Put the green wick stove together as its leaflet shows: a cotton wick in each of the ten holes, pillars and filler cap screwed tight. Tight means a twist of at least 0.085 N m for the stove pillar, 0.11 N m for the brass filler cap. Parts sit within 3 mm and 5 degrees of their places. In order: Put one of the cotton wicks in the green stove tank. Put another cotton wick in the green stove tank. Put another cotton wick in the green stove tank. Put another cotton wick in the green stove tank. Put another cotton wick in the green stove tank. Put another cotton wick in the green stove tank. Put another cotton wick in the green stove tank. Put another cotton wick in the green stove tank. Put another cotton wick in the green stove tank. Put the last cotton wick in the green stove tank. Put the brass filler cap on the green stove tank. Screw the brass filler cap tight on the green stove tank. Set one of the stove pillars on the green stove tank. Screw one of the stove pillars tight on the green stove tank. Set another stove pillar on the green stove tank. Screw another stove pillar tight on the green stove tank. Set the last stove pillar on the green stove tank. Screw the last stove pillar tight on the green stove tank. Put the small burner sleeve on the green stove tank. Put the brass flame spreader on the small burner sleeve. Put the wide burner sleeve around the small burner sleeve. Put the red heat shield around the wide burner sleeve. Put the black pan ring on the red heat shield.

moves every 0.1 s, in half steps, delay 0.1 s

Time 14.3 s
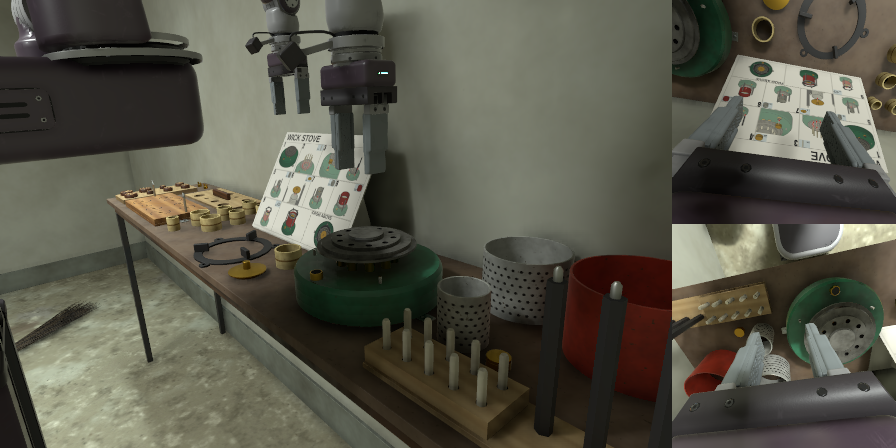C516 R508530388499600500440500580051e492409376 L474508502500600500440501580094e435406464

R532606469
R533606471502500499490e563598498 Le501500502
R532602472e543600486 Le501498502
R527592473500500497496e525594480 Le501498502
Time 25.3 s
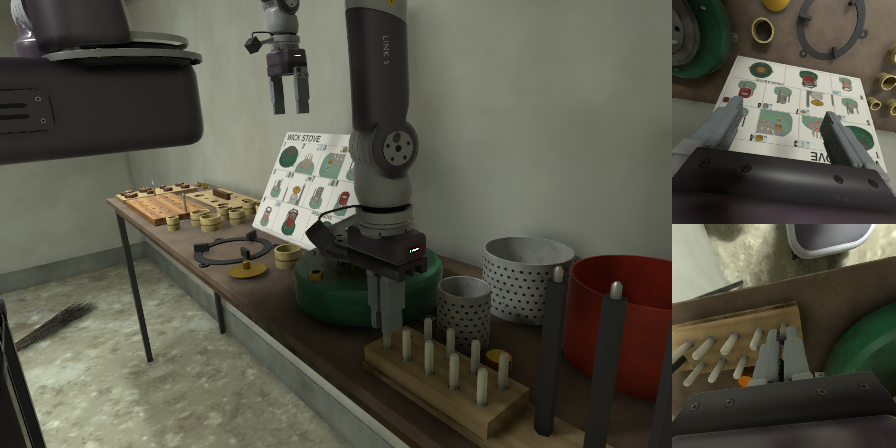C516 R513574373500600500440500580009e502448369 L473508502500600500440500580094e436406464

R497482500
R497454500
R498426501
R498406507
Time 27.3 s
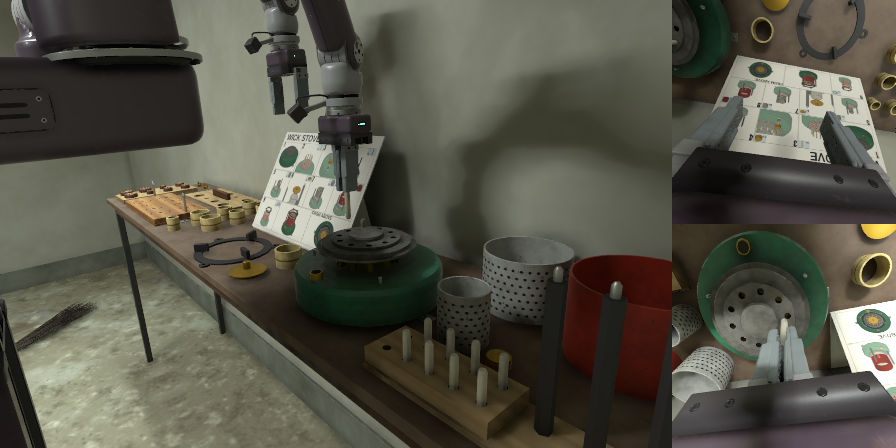C516 R503542441500600500440500580009e481431401 L473508502500600500440500580094e436406464

hold
hold
R499498498
R500500500
R499516498
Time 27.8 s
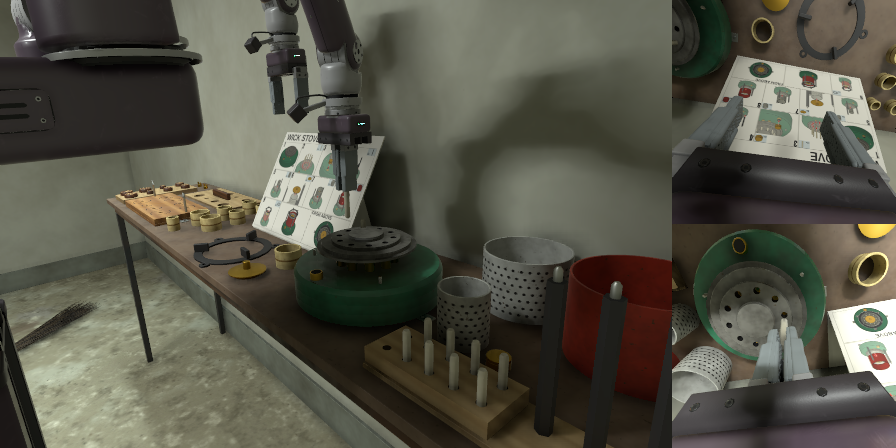C516 R503542442500600500440500580009e481432402 L473508502500600500440500580094e436406464

R500534497
R500536497
R499530498
R499534498
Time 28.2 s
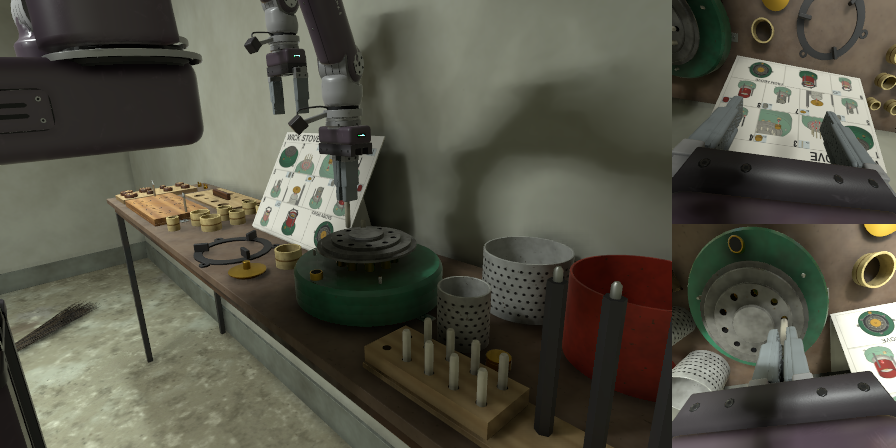C516 R503547442500600500440500580009e482436404 L473508502500600500440500580094e436406464

R497542497e505540506 Le503502503
R500546497
R500542497
R500528497
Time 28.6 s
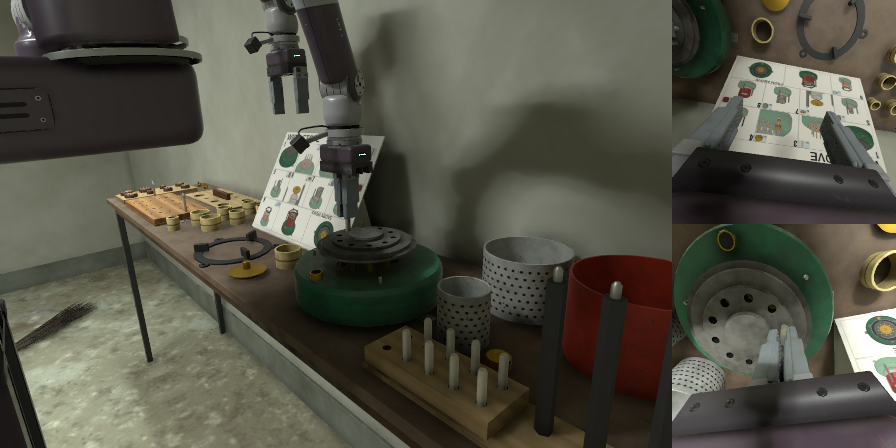C516 R503556442500600500440500580009e483443405 L473508502500600500440500580094e436405464

hold
R499498498
hold
R499498498500500500510
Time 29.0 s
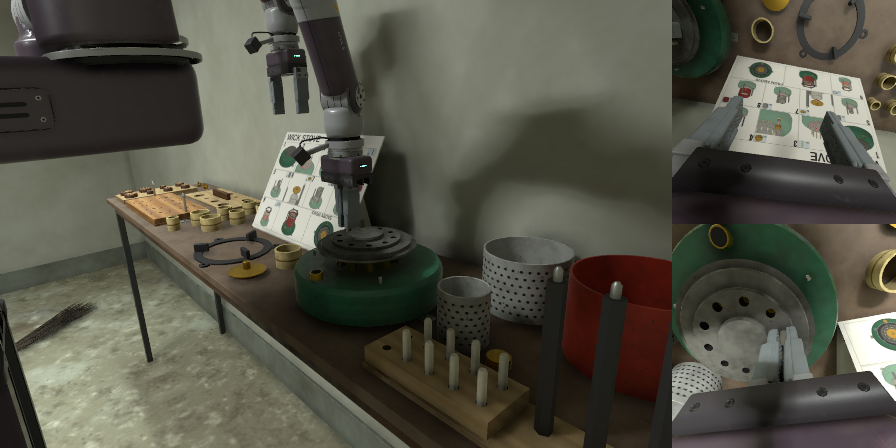C516 R503559442500600500440500580009e483446406 L473508502500600500440500580094e436405464

R499498498500500500507
R499494496
R501472489
R505454478
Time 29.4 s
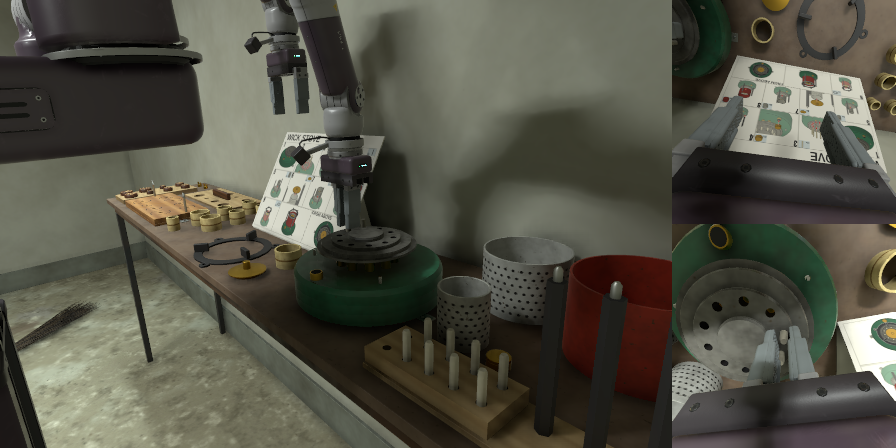C516 R503559442500600500440500580016e483445406 L473508502500600500440500580094e436405464

R517468445
R528494413500500500503
R533510394
R536512392
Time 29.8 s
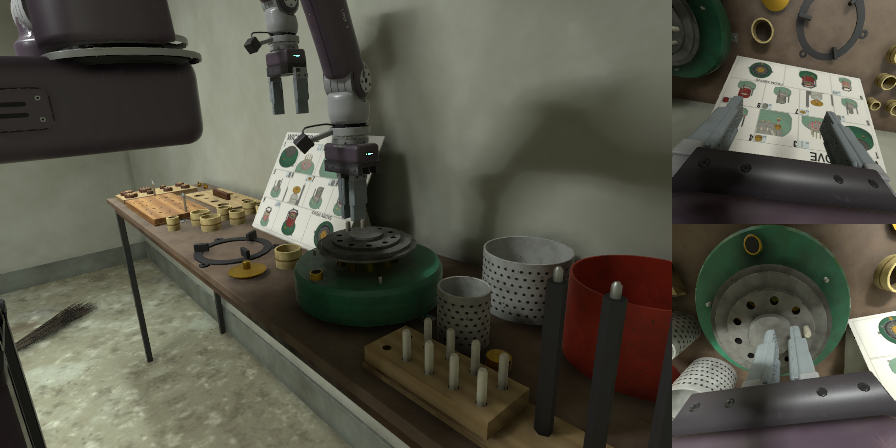C516 R506554432500600501440500580019e485438400 L473508502500600499440500580094e436405464

R535512393
R533514391499500498503
R533514391
R533512394
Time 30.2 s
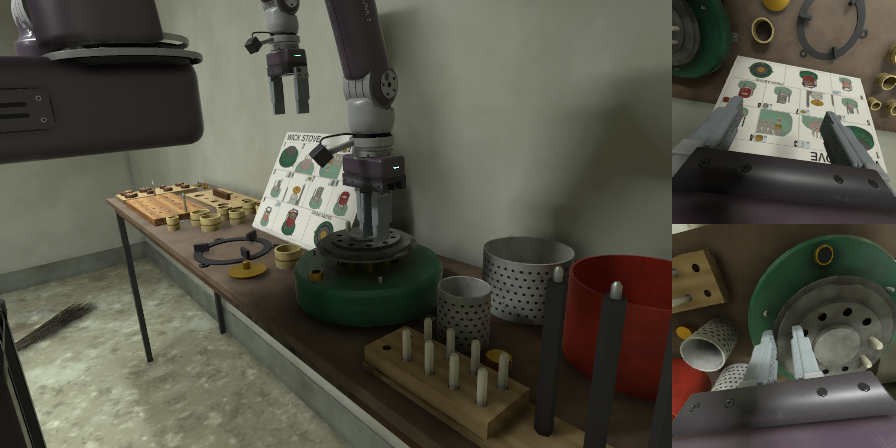C516 R514557410500600501440499580022e492436389 L473508502500600499440500580094e436405464

R533512394
R535512393
R535514393
R532518400497498500503e527518435 Le501502502
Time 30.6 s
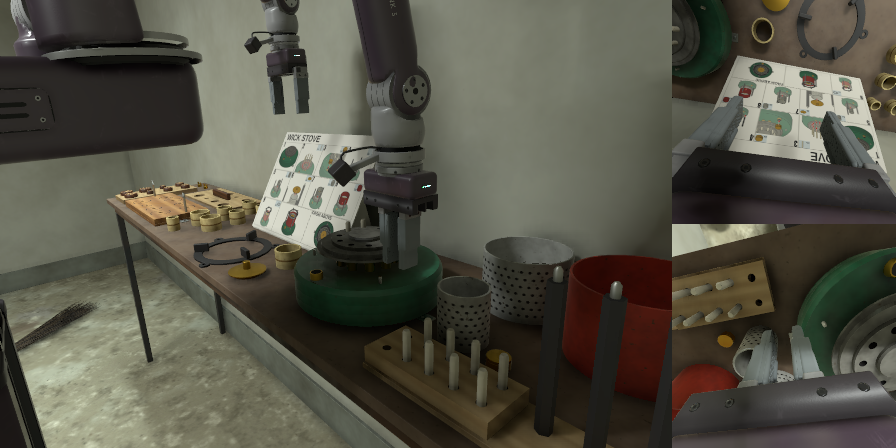C516 R522560386500600501440499580022e502437373 L473508502500600500440500580094e436405464

R522530426
R512536457
R503524482
R501508494
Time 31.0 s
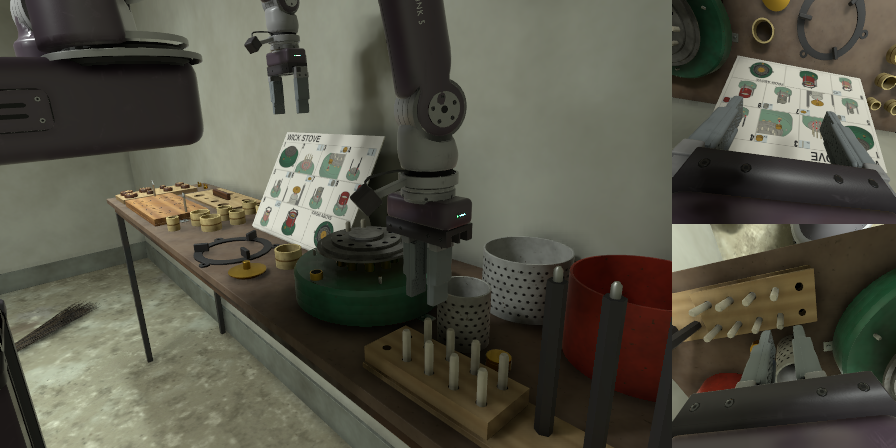C516 R526565373499600500439499580025e505442366 L474508501500600500440500580094e436405464

hold
hold
hold
hold
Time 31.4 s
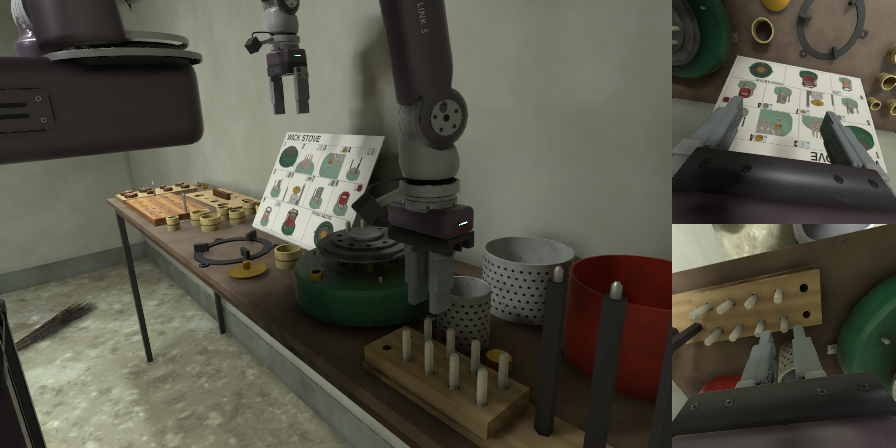C516 R526566372500600500439500580025e505443366 L473508502500600500440500580094e436405464

hold
R498514501
R497530500
R497536500
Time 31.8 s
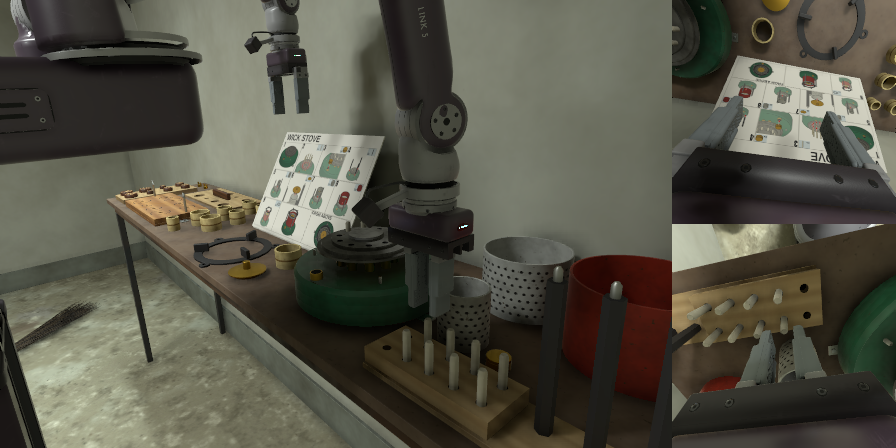C516 R526569372500600500440500580025e506444366 L473508502500600500440500580094e436405464

R499530498
R499516498
hold
R497498500
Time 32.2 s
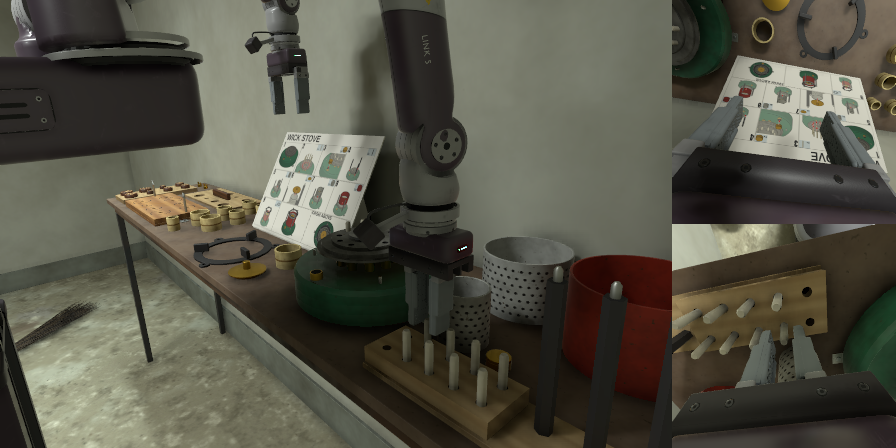C516 R526574372500600500439500580025e507450367 L474508501500600500440500580094e436405464

hold
R499498498500502500475
hold
hold
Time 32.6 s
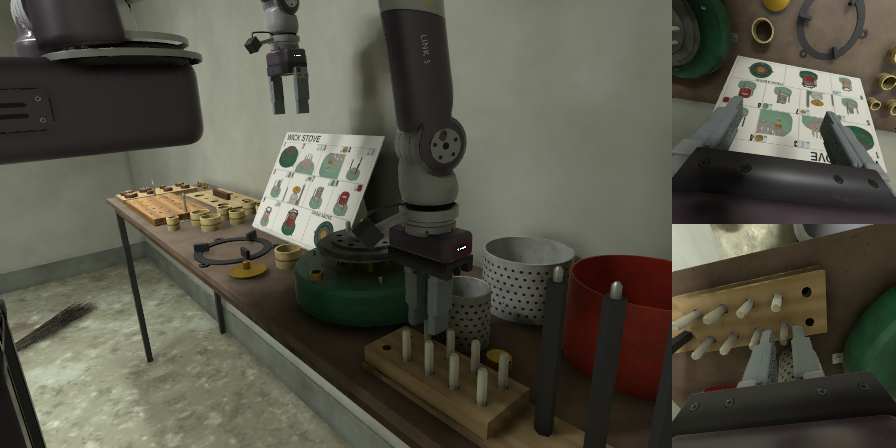C516 R526574372500600500440500580010e507450367 L473508502500600500440500580094e436405464

hold
R497494500
R497470500
R498440501
R499412506
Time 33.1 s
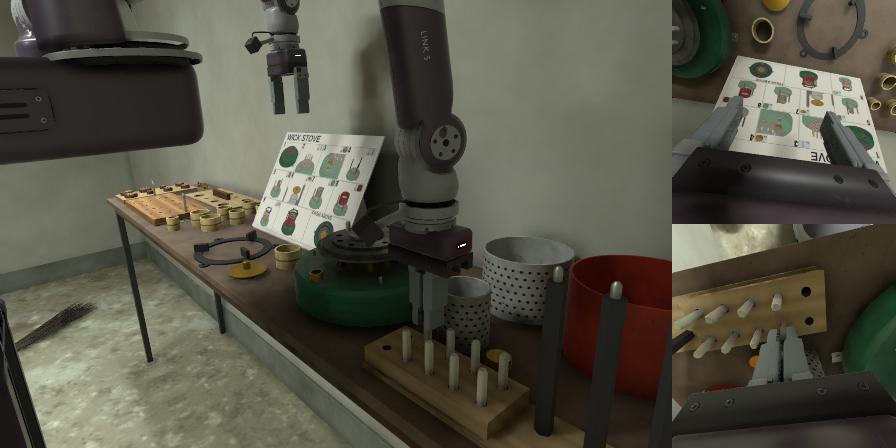C516 R526572372500600500440500580009e507447367 L474508502500600500440500580094e436405464

R497400515
R491412543
R489434573
R487460595
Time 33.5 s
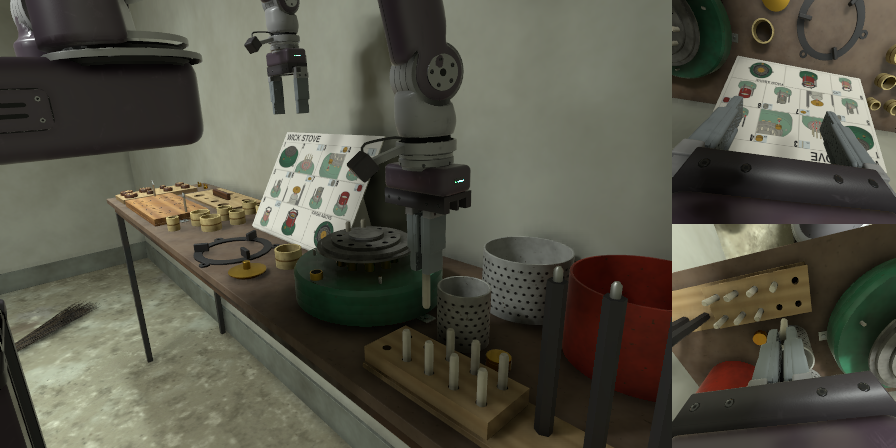C516 R525552378501600499440501580009e498430370 L473508501500600500440500580094e436406464

R487474608
R486484611
R483486611
R485484609
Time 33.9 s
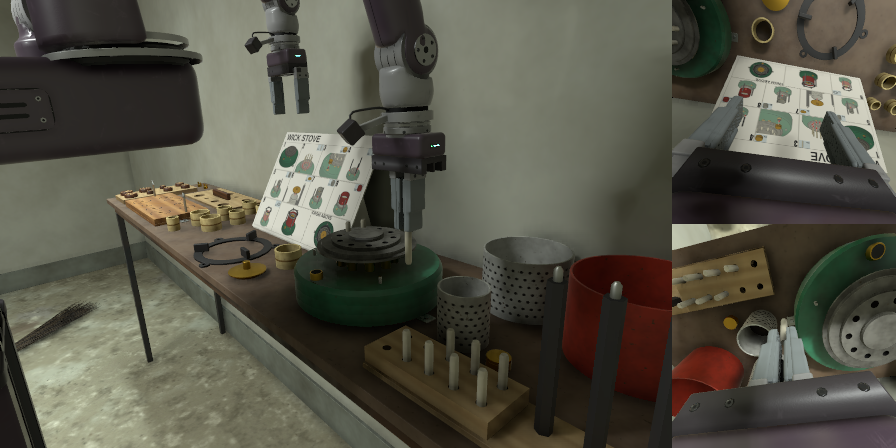C516 R523547401500600499440501580009e494429382 L474508502500600500440500580094e436405464

R485484609
R484484611
R484486611
R487486605
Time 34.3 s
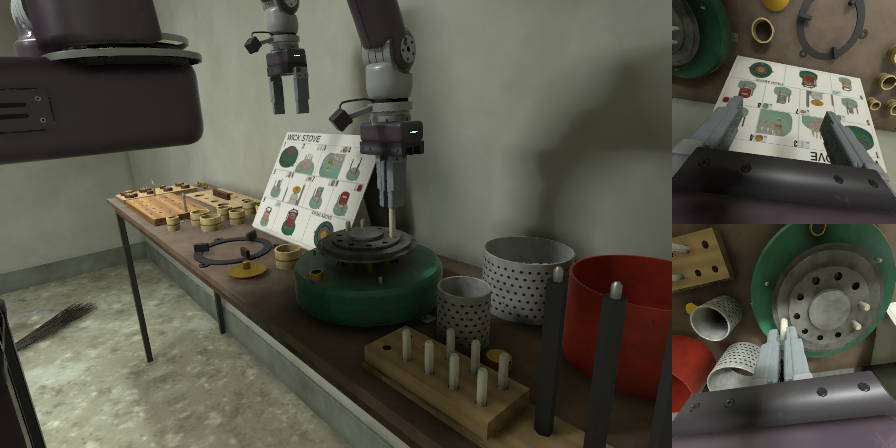C516 R520544420500600499440501580009e492431391 L473508502500600500440500580094e436405464

R487488595
R489490570
R493492542
R497494518
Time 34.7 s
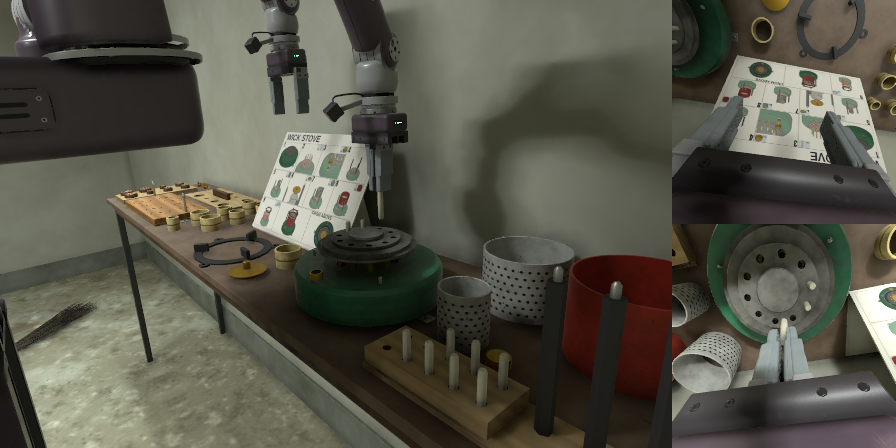C516 R518542440500600499440501580009e489435401 L473508502500600500440500580094e436405464

R498498504
hold
hold
R499518498
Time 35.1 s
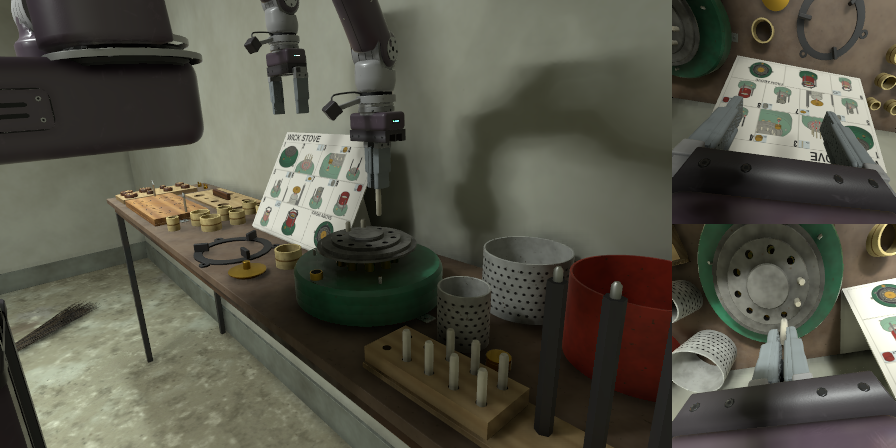C516 R518541442500600500440500580009e489435402 L473508502500600500440500580094e436405464

R499536498
R499540498
R499532498
R498534497
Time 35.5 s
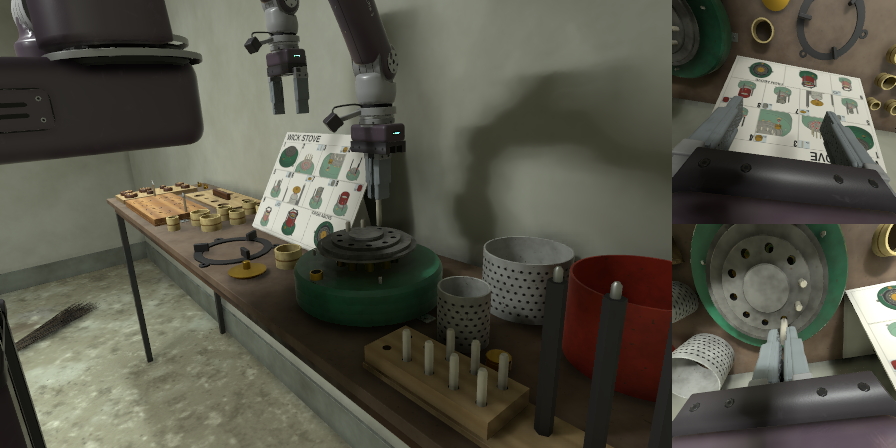C516 R518547442500600500440500580009e490440403 L473508502500600500440500580094e436405464

R499540498
R499546498
R499544498
R499526498
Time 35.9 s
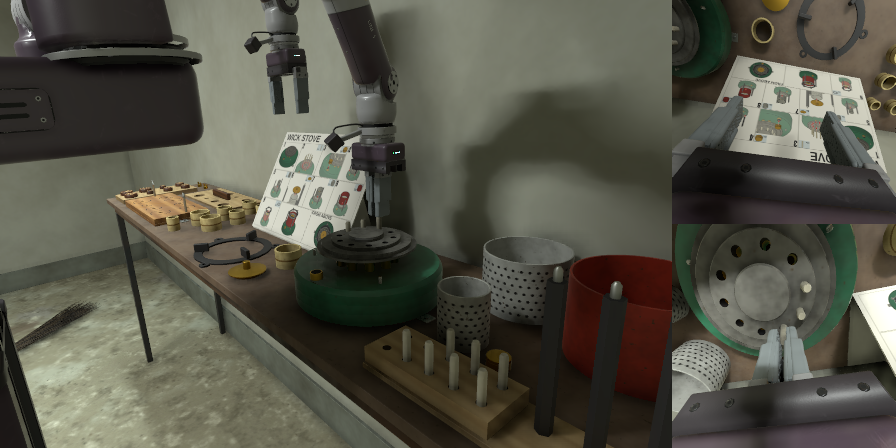C516 R518556442500600499440500580009e491446405 L473508502500600500440500580094e436405464

hold
hold
R499500498502498499510
R499500498500498500507
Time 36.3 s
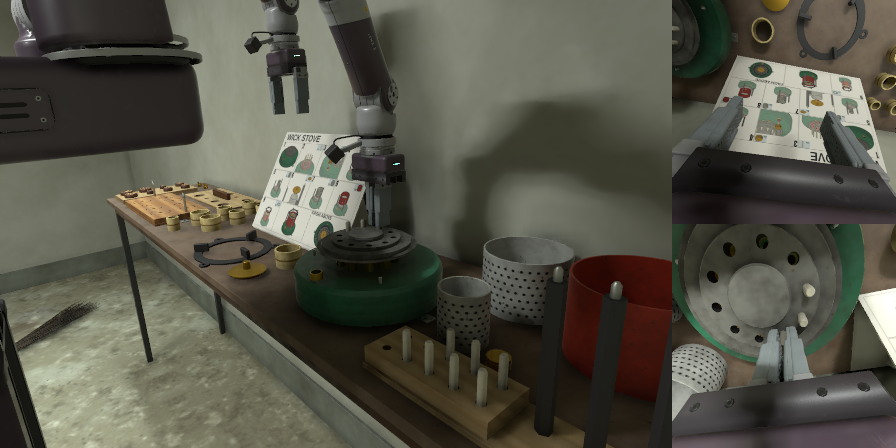C516 R518559442500600500440500580009e492449406 L473508502500600500440500580094e436405464

R499500498500500500500
R500498497
R499492496
R498472488
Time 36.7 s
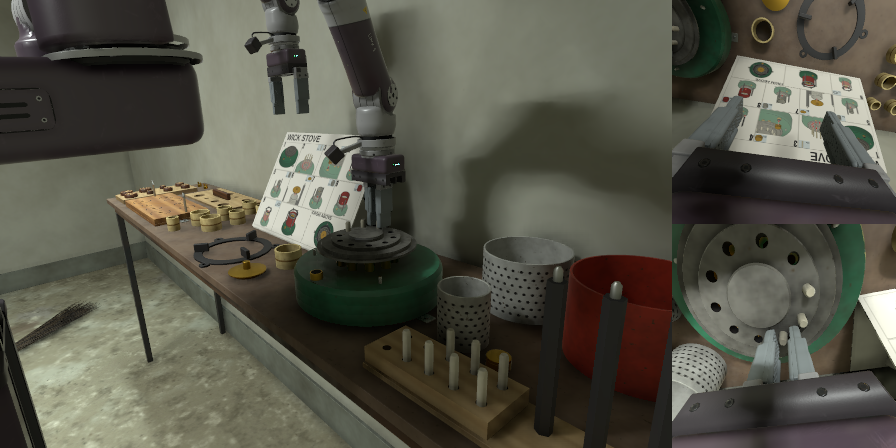C516 R518560442500600500440500580016e492449405 L473508502500600500440500580094e436405464

R498454476
R501466440500500500503e501460463
R501492405e504472448
R500510385e512478444 Le503502500
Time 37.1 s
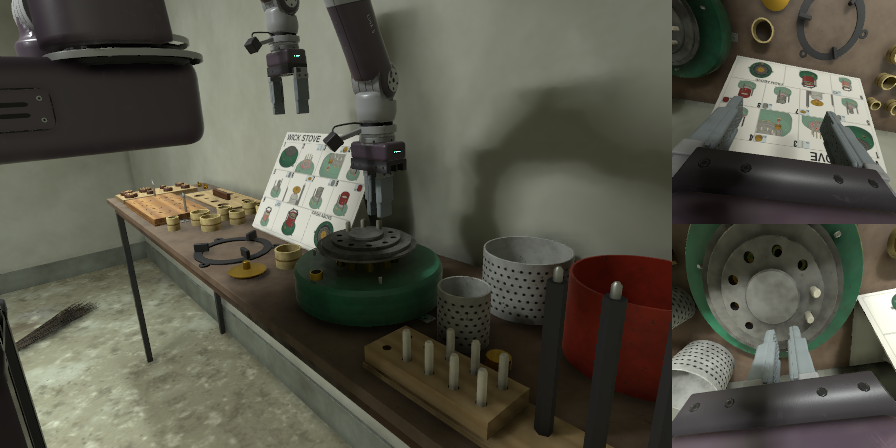C516 R518554437500600500440500580018e491442401 L473508502500600499440500580094e436405464

R502512383
R502512383
R500512382498500501503
R499512383
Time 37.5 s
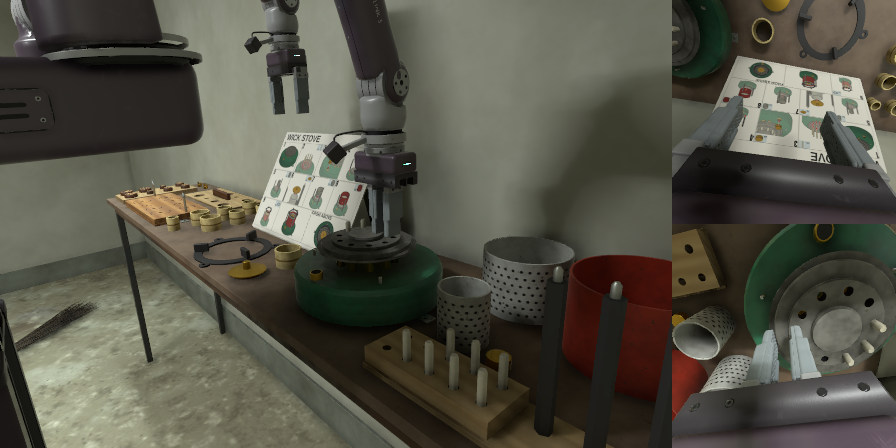C516 R518556413500600501440499580019e494438390 L473508502500600499440500580094e436405464

R499512383
R499512383499500498500
R500512385
R498514386
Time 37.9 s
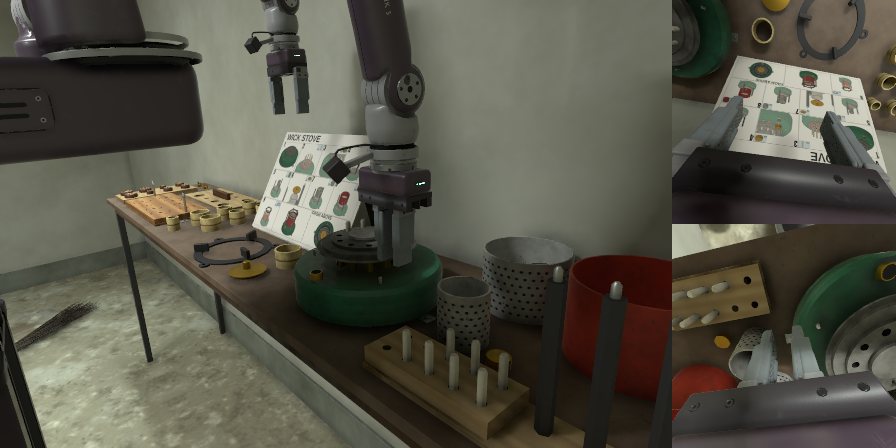C516 R518559389500600501440499580022e498436377 L473508502500600499440500580094e436405464

R499518393497500500503
R500528420
R498536453
R498526478
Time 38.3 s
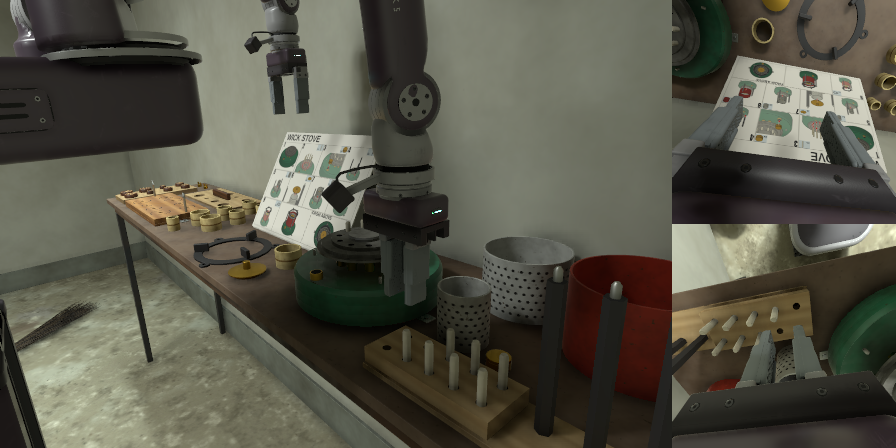C516 R518564368500600501440499580025e503440363 L473508501500600500440500580094e436406464

hold
hold
hold
hold
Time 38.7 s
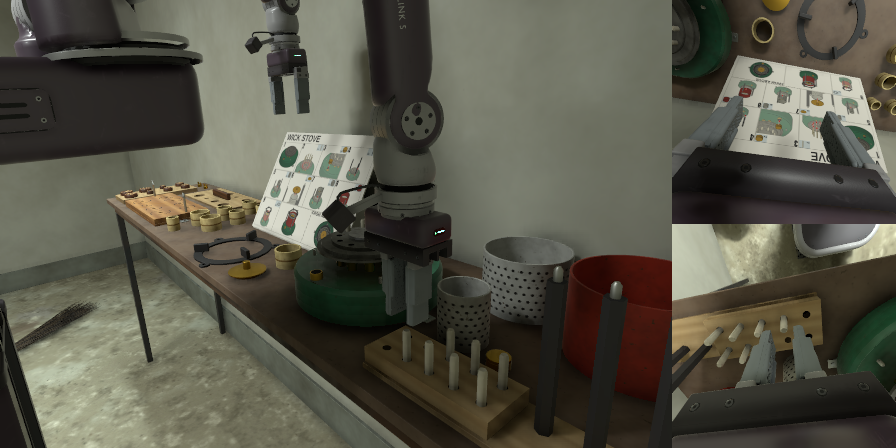C516 R518567366500600500440500580025e504441363 L474508502500600500440500580094e436406464

hold
hold
R500516500
R499530498
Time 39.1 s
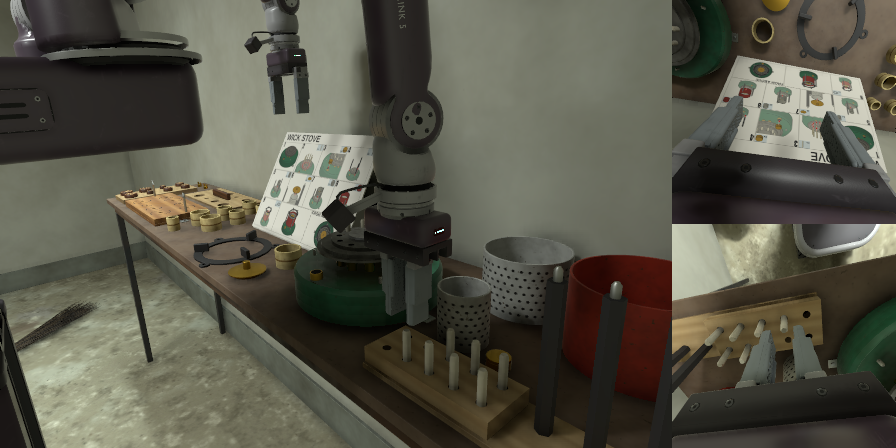C516 R518567366500600500440500580025e504441363 L474508501500600500440500580094e436406464

R499534498
R499528498e502530499 Le503502500
R499518498
hold
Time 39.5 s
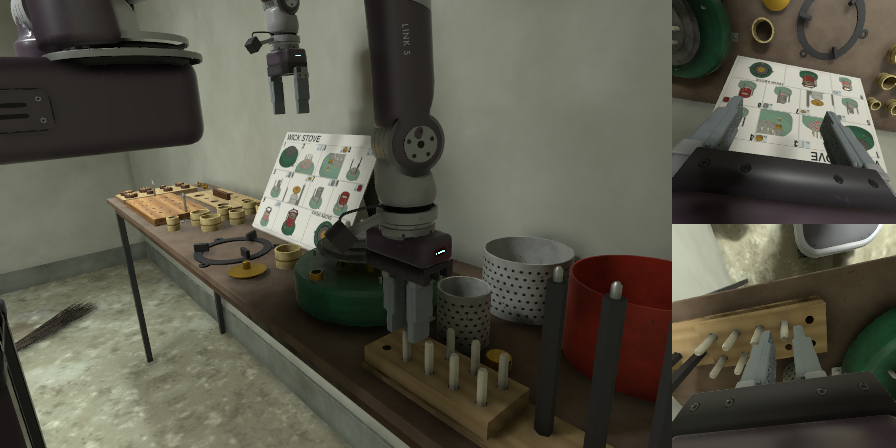C516 R519573366500600500440500580025e505447363 L474508502500600500440500580094e436406464

hold
R498498501500500500475 L497498500
hold
R499498498
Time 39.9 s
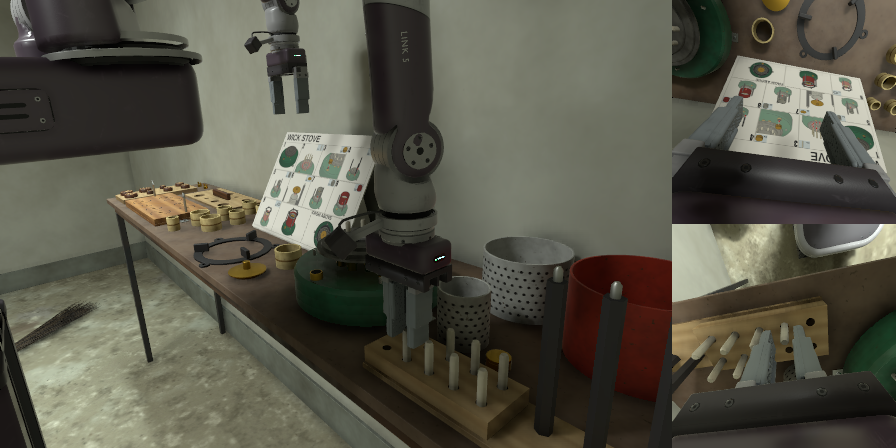C516 R518574366500600500440500580009e505448363 L473508502500600500440500580094e436405464

R499498498
R499494498
R497468500
R498440501
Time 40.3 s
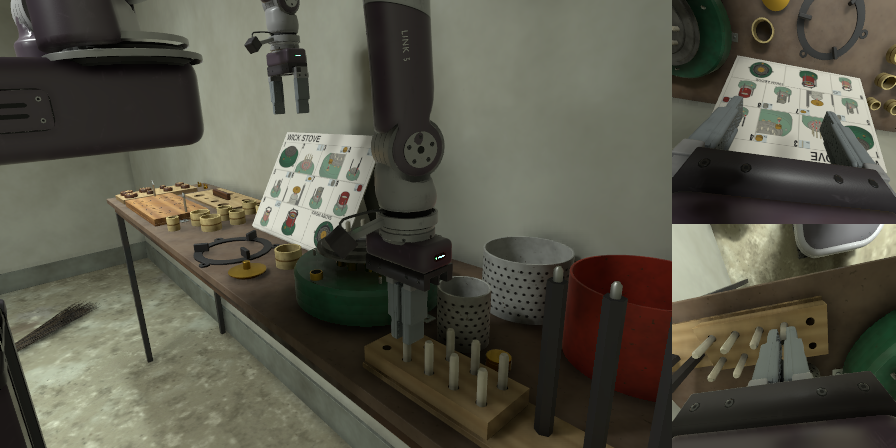C516 R519572366500600500440500580009e504446363 L474508502500600500440500580094e436406464

R495416509
R490408523501500502500
R483426555
R473454585
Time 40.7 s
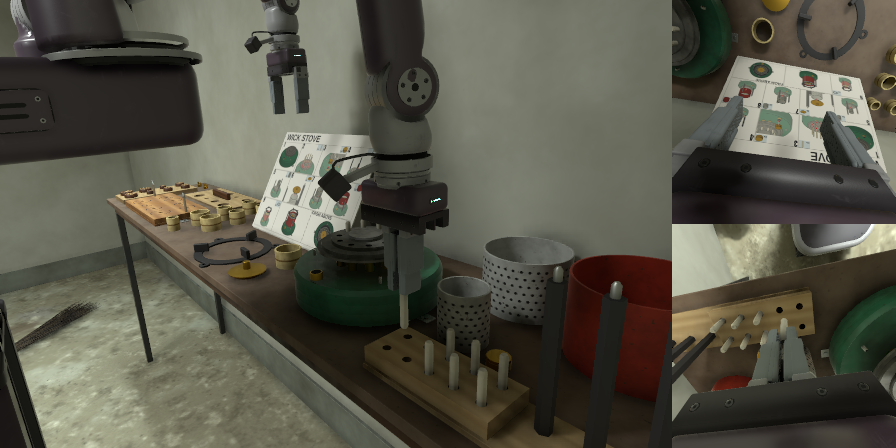C516 R517555372501600500440500580009e497431366 L473508501500600500440500580094e436406464

R470472601
R468476605501500502500
R467478603
R466478604
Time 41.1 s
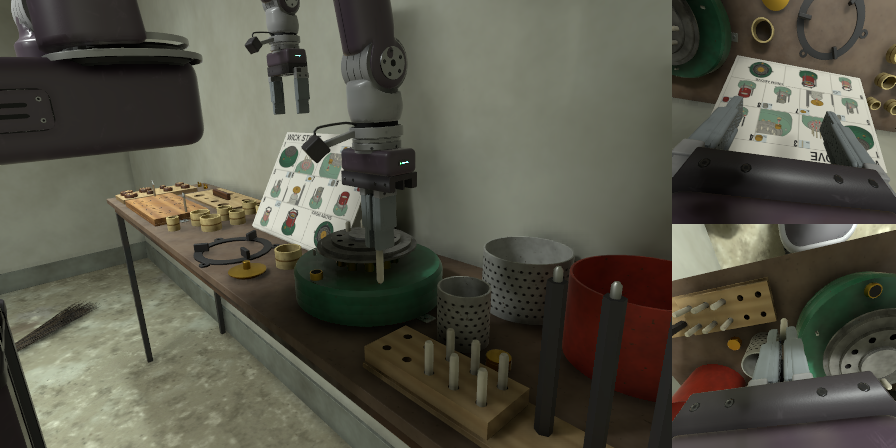C516 R512550391500600499440501580009e492428376 L474508502500600500440500580094e436406464

R466478604
R467478606
R469478605
R469478605
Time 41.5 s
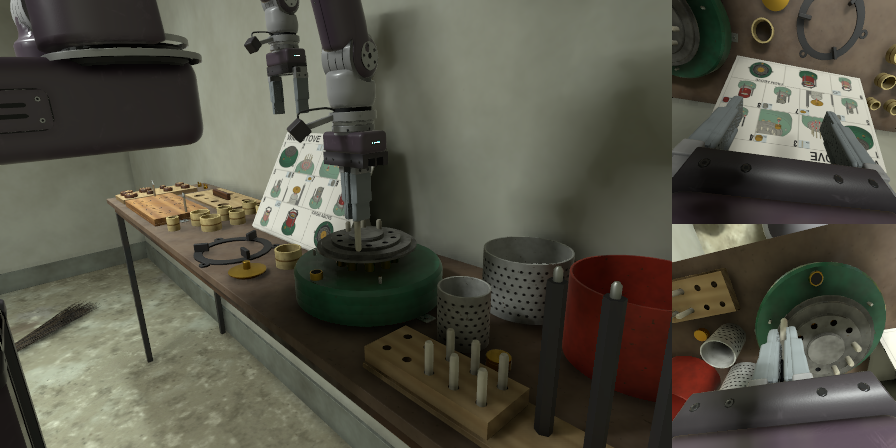C516 R505546412500600499440501580009e486427387 L473508502500600500440500580094e436405464

R469480599
R472482589
R478486566
R486490540
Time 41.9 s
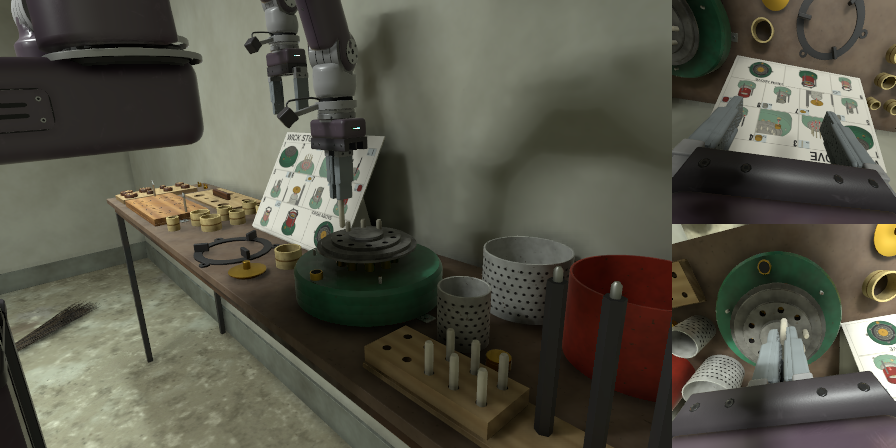C516 R500542432500600500440500580009e480428397 L473508502500600500440500580094e436405464

R493494516
hold
hold
hold
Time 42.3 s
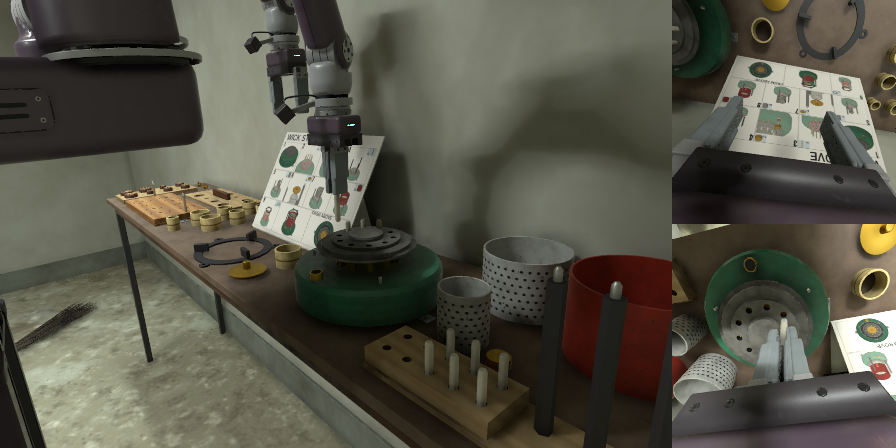C516 R499541436500600500440500580009e479428399 L473508502500600500440500580094e436405464

hold
R500518497e501520502 Le503502500
R500536497
R500540497
R500532497
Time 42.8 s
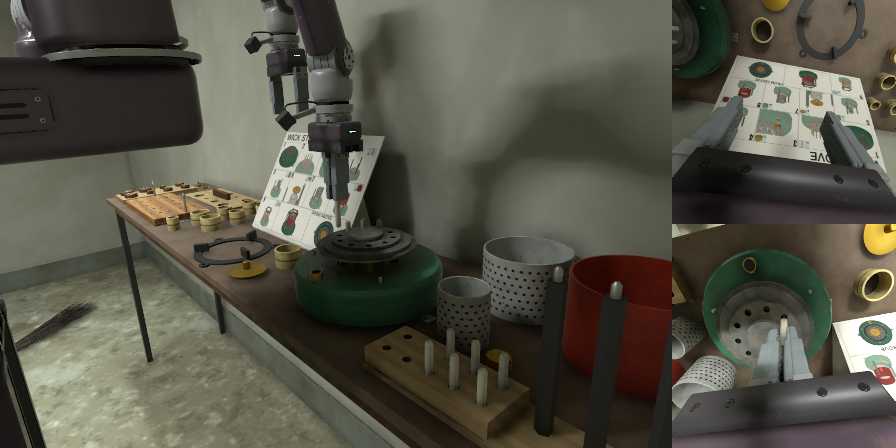C516 R499546436500600500440500580009e480433400 L473508502500600500440500580094e436405464

R500534497
R499540498
R497546497
R497544497
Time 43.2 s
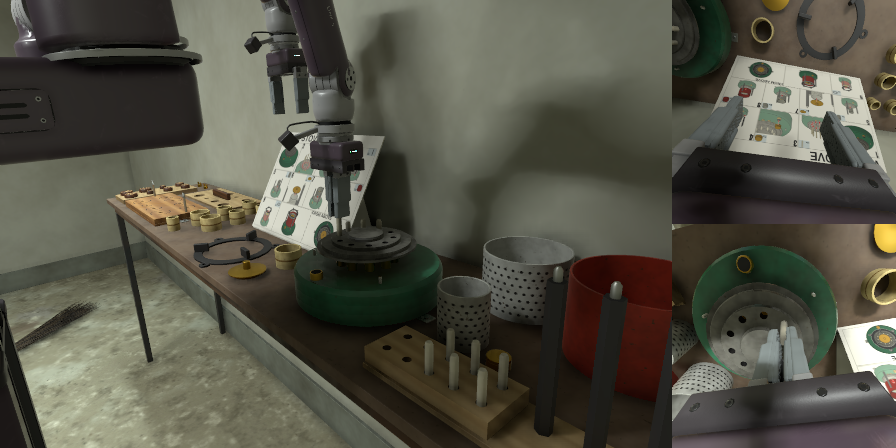C516 R499555436499600500440500580009e481440403 L473508502500600500440500580094e436405464

R499526498
R499508498
hold
hold
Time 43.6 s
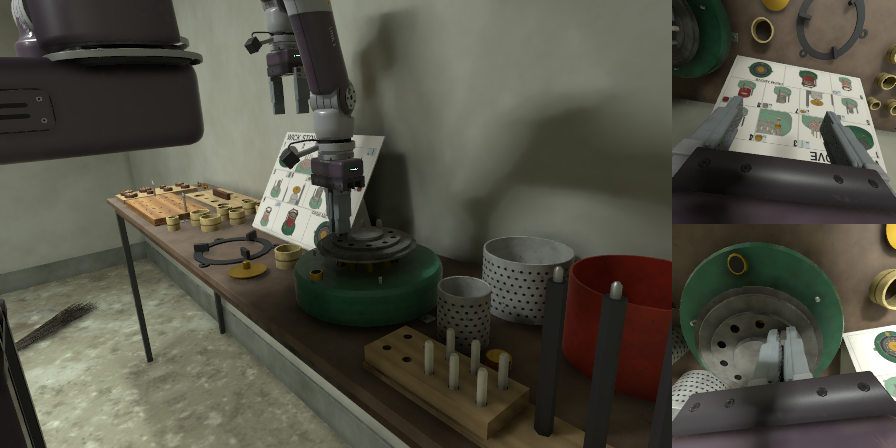C516 R499560436500600500440500580009e482442404 L473508502500600500440500580094e436405464

R500498497
hold
hold
R500498497
hold
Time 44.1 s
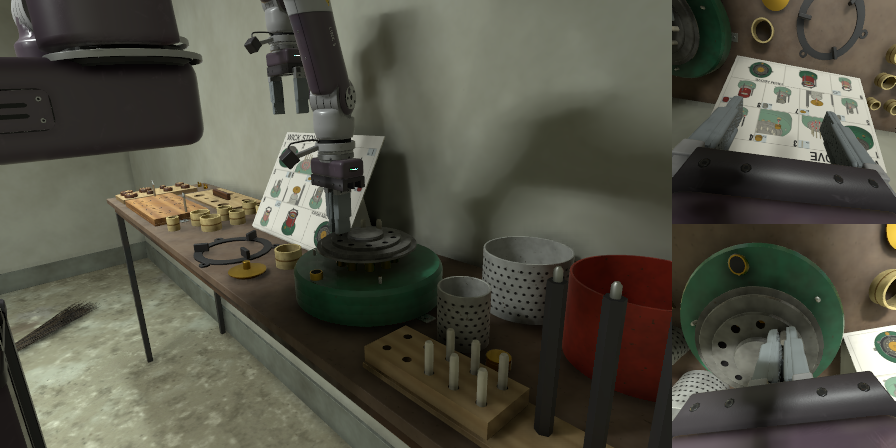C516 R499560436500600500440499580009e482442404 L473508502500600500440500580094e436405464

hold
R500498497500500500510
R500498497500500500507
hold
hold
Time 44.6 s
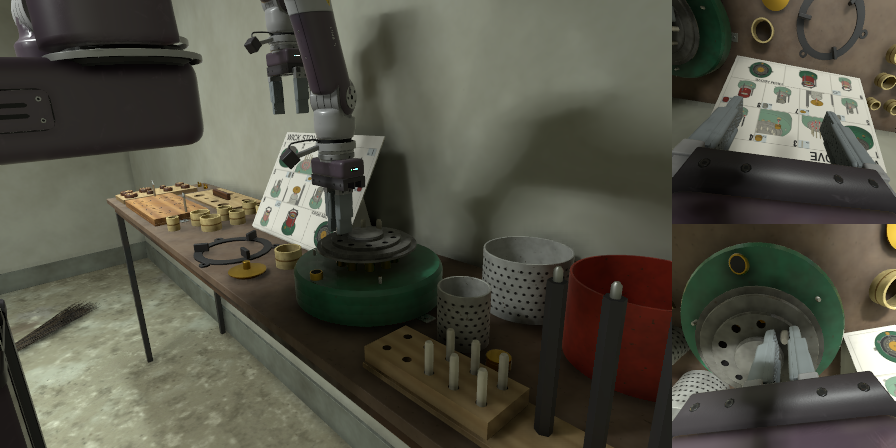C516 R499560435500600500440499580016e482442404 L473508502500600500440500580094e436405464

R499484496
R502460490
R513460469
R528484436
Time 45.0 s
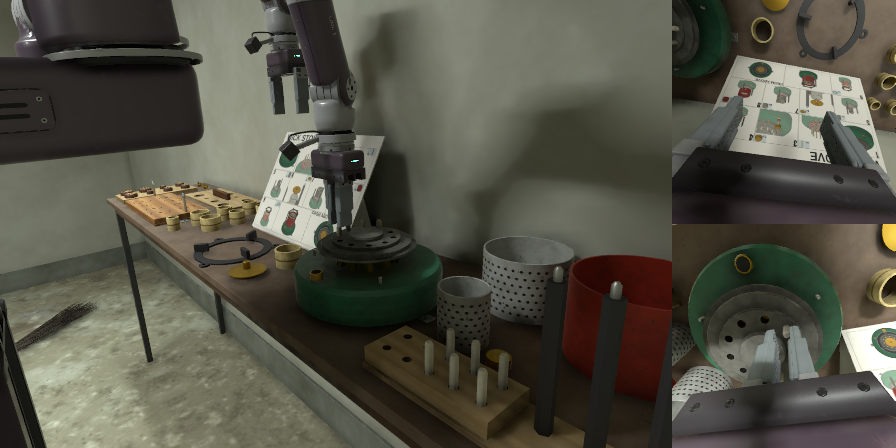C516 R500554433500600501440499580016e482437401 L473508502500600499440500580094e436405464

R540508412500500500503
R543518404
R543518404499500498503
R543518404
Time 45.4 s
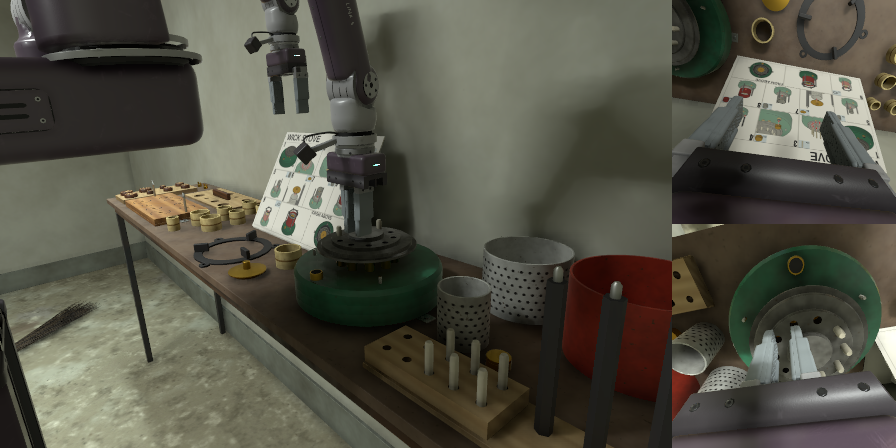C516 R508556417499600501440499580020e487436394 L473508502500600500440500580094e436406464

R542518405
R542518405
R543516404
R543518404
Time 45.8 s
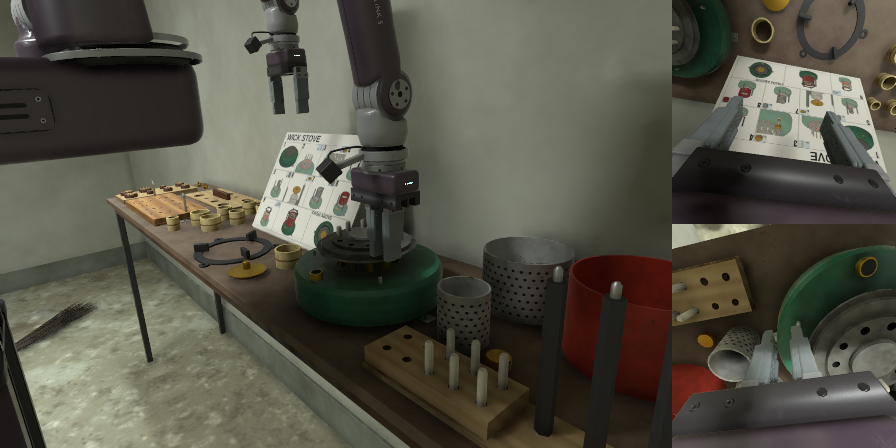C516 R518561395500600501440499580020e498438381 L473508502500600500440500580094e436405464

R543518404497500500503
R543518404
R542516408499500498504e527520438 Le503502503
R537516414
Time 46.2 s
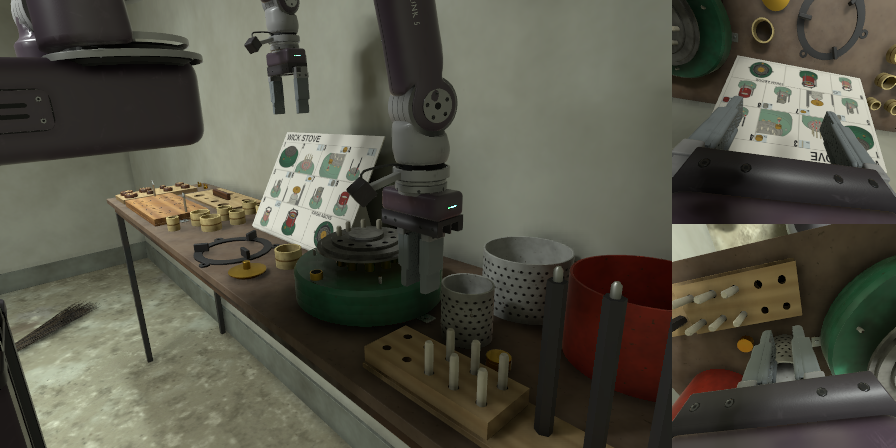C516 R526564378499600501440499580024e504440371 L474508502500600500440500580094e436405464

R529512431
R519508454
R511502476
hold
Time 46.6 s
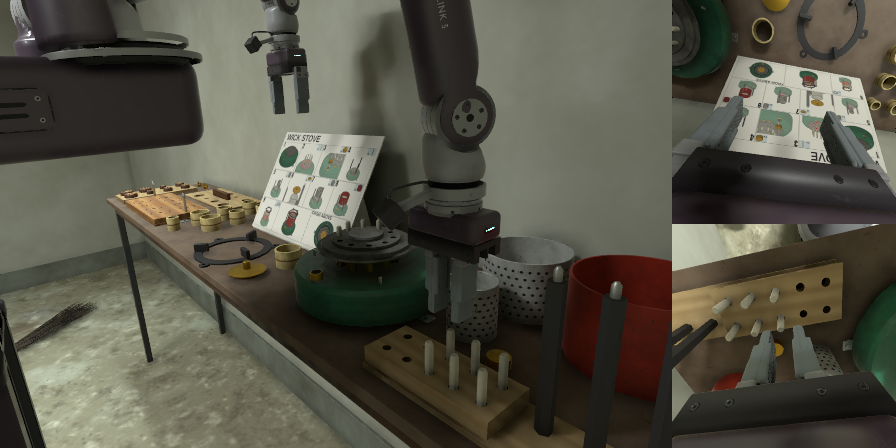C516 R532566366500600501440499580024e508443361 L474508501500600500440500580094e436405464

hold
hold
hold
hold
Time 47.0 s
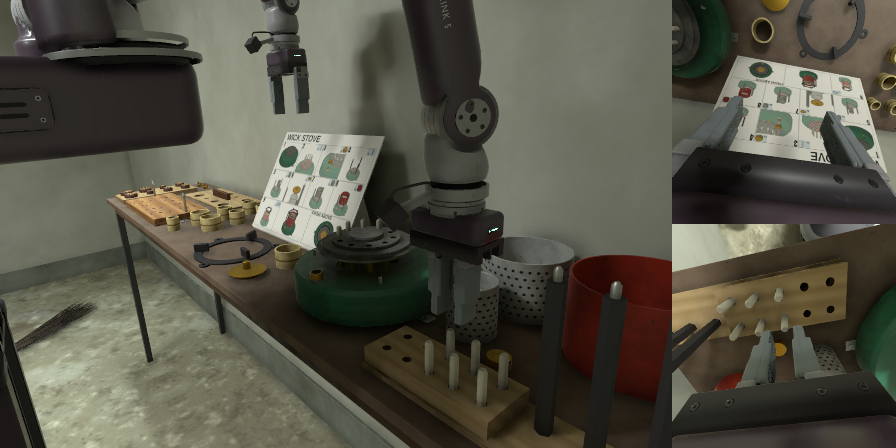C516 R532566365500600500440500580024e508444360 L473508502500600500440500580094e436405464

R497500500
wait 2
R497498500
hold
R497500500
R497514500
